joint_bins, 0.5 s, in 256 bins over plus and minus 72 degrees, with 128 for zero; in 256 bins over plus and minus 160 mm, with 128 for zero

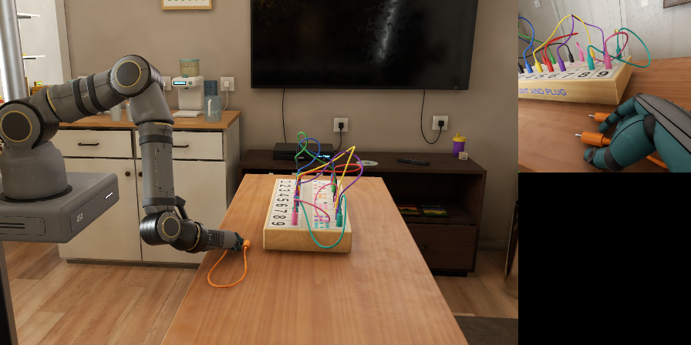R joints -6 63 -26 110 121 76 -92, 486 45 10, 0 81 -59, 100 -1 0, 16, tips 13 20 105, 13 59 105, 6 37 62. Torso joints 577. Base. Camera 664 -977 465, -10 96 -26, 99 10 0

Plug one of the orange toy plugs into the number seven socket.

128 128 128 128 128 128 128 20 128 133 128 128 122 128 128 128 128 128 128 128 128
